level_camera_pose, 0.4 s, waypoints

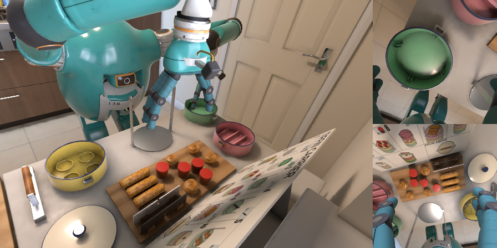R 16 216 352, 0 100 0, -85 0 -52, 126, tips 0 -75 146, 12 74 147, -12 74 147. L 102 381 735, 0 100 -1, -31 -1 -95, 126, tips 0 97 130, 12 -93 134, -12 -93 134. Camera 1283, 7 57 82, 99 -12 0
R504554338500600500415500448126t500500500i500500500m500500500 L525595434500600499469499405126t500500500i500500500m500500500

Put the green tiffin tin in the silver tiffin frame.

L530595441500600499469499405126t500497503i500499500m500499500
